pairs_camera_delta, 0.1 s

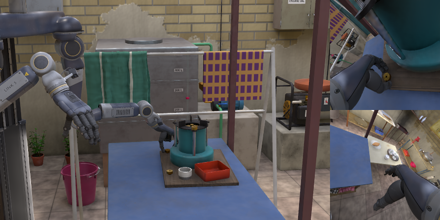R -251 78 1288, 0 97 26, 88 12 -46, 96, tips 15 -12 123, 21 106 124, 4 106 125, -13 107 122, -28 104 102. L 16 185 2044, 0 97 26, -89 12 -45, 35, tips 15 -21 124, 24 -71 126, 6 -72 126, -10 -40 62, -22 -40 57. Base. Camera 735, -1 -97 -26

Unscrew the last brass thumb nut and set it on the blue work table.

R: position x=+0 y=+0 z=+0 rotation rx=+0.0 ry=+0.0 rz=-0.1 | L: position x=+0 y=+0 z=+0 grip=-1 thumb thumb_x=-1 thumb_y=+0 thumb_z=+0 index index_x=+0 index_y=+1 index_z=-1 middle middle_x=+0 middle_y=-1 middle_z=+0 ring ring_x=+0 ring_y=+0 ring_z=+3 little little_x=+0 little_y=+0 little_z=+2 | base forward=+0 left=+0 turn_left=+0.0
